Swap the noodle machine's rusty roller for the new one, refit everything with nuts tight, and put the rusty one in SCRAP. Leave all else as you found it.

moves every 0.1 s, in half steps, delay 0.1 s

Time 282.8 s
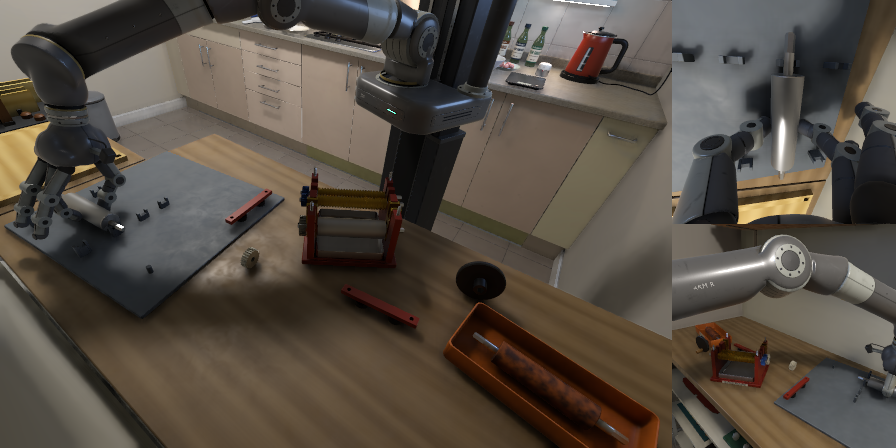C540 R378608382490598481453478414031t500473675i530599674m500527678r470599675e473513432

hold
R502480501
R504462502
R513446501e519460493
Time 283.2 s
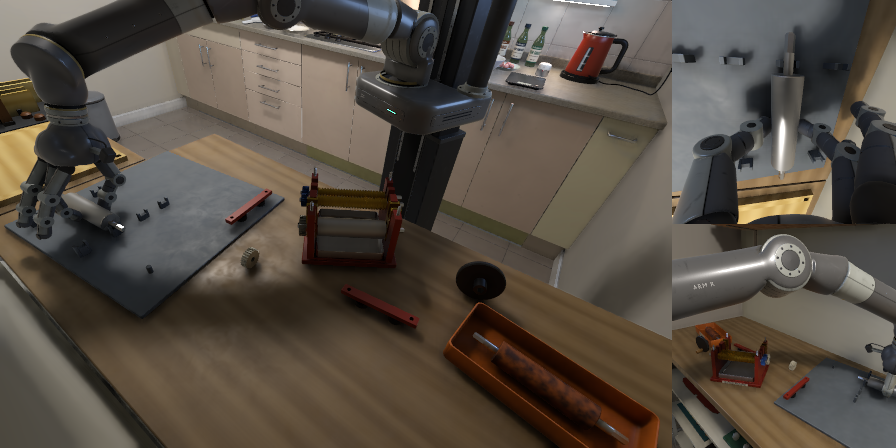C540 R378607382490598481453479414031t500473675i530595675m500527678r470597676e473512432

R528438497
R547426493
R562416493
R573416494503498499500
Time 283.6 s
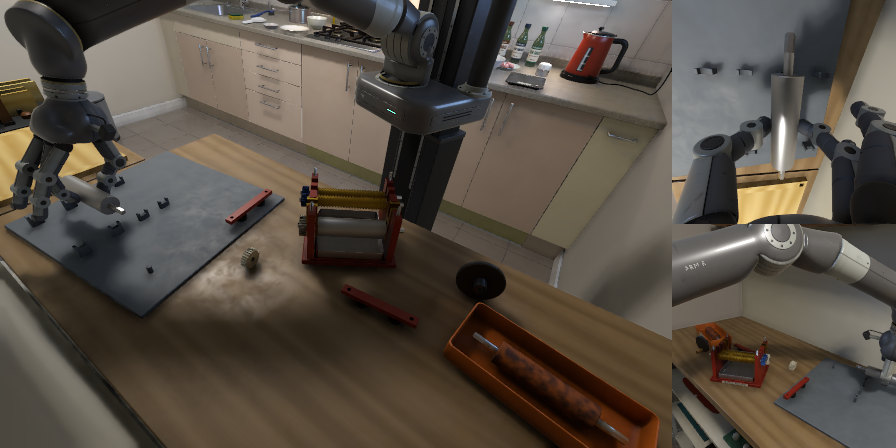C540 R384594382489598481453478415031t500473675i530595675m500527678r470597676e480499431

R580424493504496500500
R586434491507496499500
R592442492510494498500
R597452490512492497500
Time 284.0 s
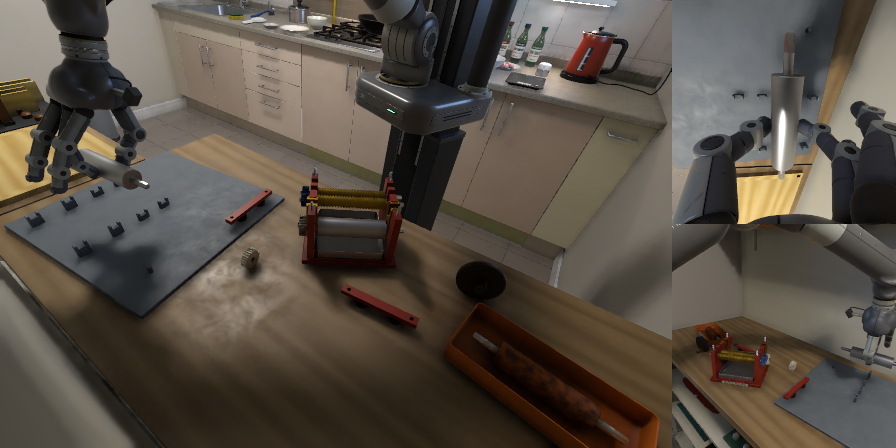C540 R401577380489598483455480413031t500473675i530595675m500527678r470597676e495480430

R601462487514490498500e574456488
R603474488516490499500
R607484488517488497500
R607490488520488496500
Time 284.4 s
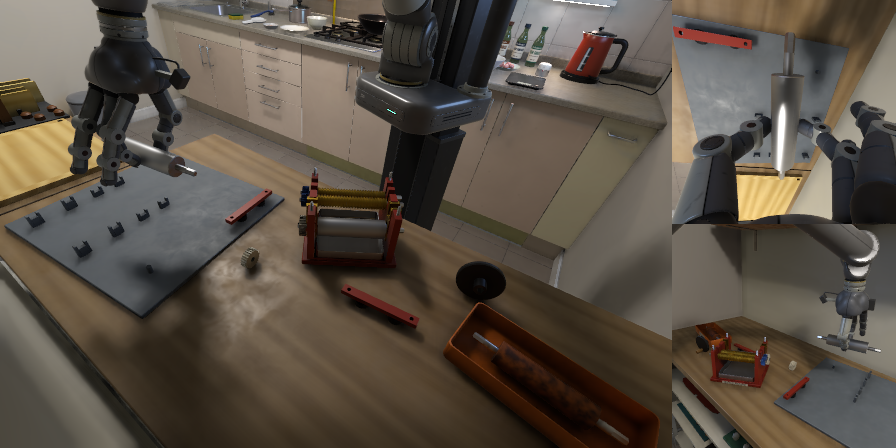C540 R423570378491599491461488409031t500473675i530595675m500527678r470597676e512468429

R607494488520488496500
R608498486520486496500
R607498488520486496500
R607498488518488495500
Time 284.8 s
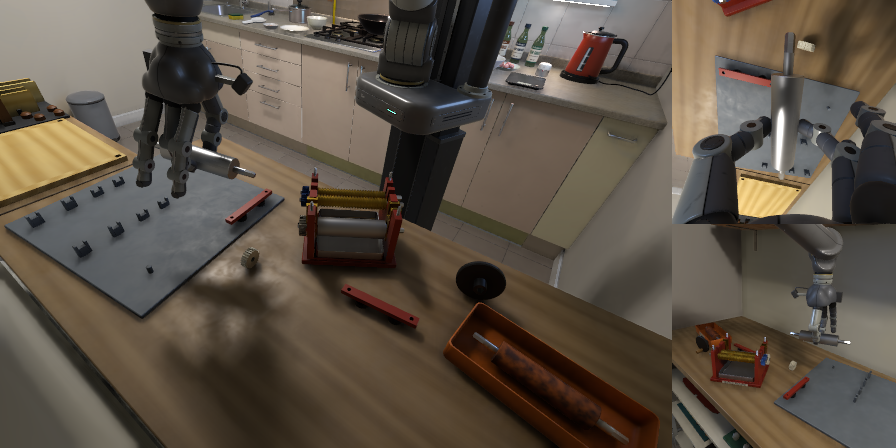C540 R447569375493600504470502405031t500473675i530595675m500527678r470597676e525463428

R607498488519488493500e551494490
R608496486519486493500
R608498486519486493500
R607500488519488493500
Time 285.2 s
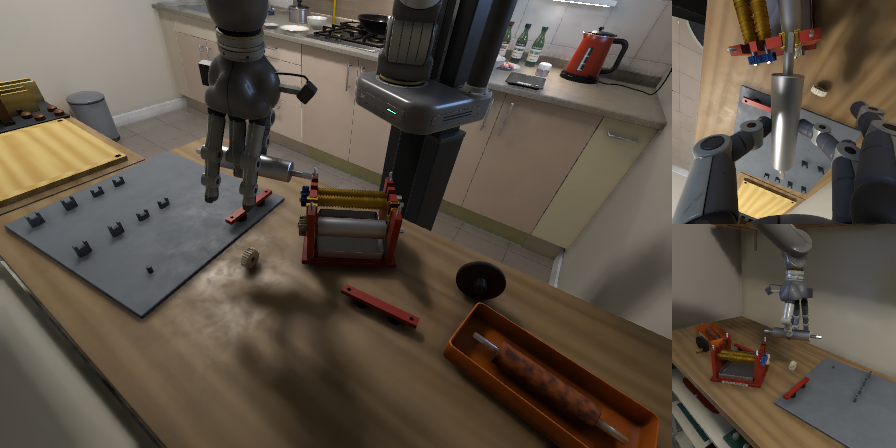C540 R471569373496599516480515403031t500473675i530595675m500527678r470597676e537460427

R607500488519488493500
R608502486519486493500
R605508487517488492500
R596518487517490492500
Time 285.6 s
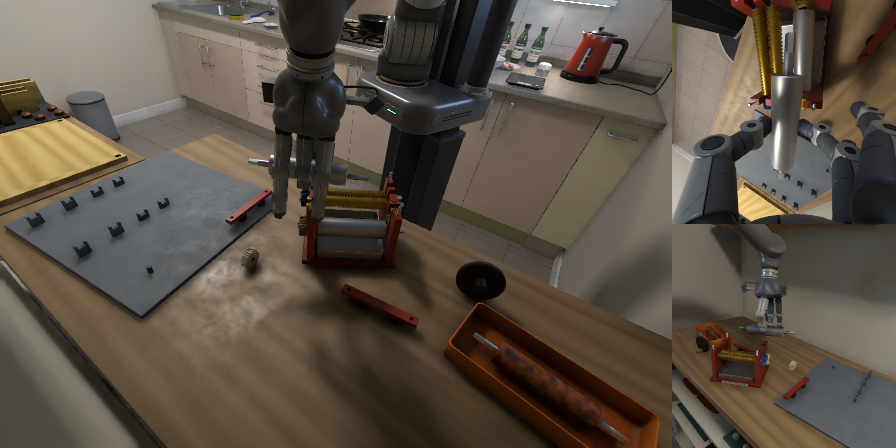C540 R495569371498596529491529405031t500473675i530595675m500527678r470597676e545460425

R582526489514490493500e530522472
R553532494509494495500
R525530498503498497500
R506516501
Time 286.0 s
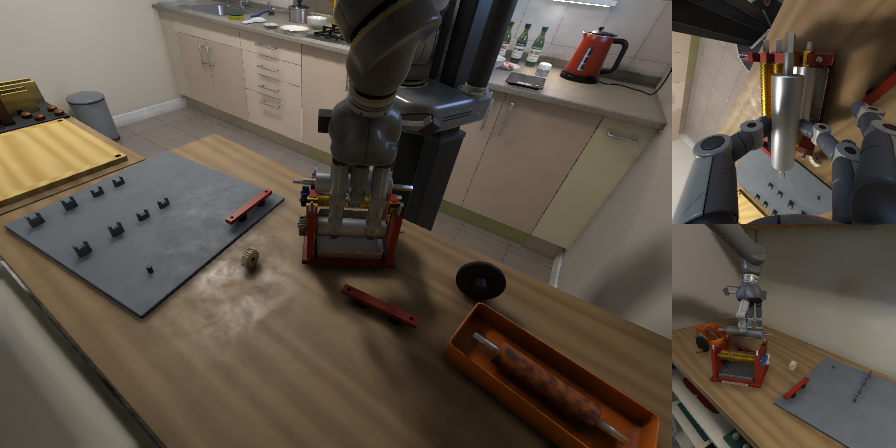C540 R513575369500592539499539408031t500473675i530595675m500527678r470597676e551464420

hold
R500496500
hold
Rt500526489i500499501m500456477r500499500
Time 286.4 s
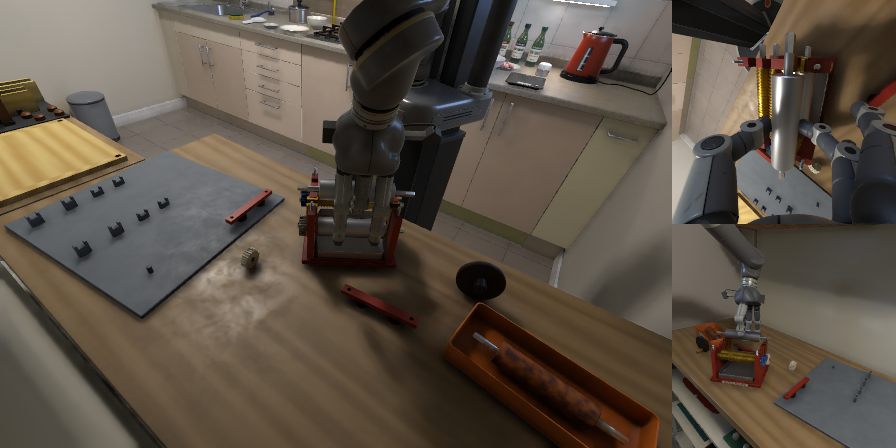C540 R514577369500592539499539408031t500473675i530595675m500527678r470597676e551465419

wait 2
R497502501496500498500r500498500
R497508501495500497500
R497512501
R500514500498500499500
